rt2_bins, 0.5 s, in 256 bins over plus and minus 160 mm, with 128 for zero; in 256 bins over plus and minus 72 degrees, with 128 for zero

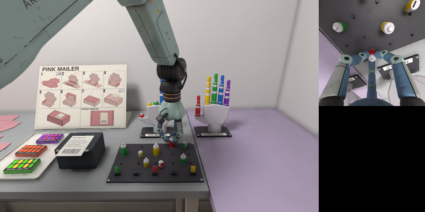R 519 -2 42, 1 0 -100, 44 90 1, 16, tips 0 -15 147, 14 8 147, -15 9 147. Base. Camera -16 -276 400, 80 48 -36, 51 -86 -3

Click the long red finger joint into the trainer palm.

0 127 133 144 128 128 128 255 128 133 126 121 124 124 135 124 124 128 128 128
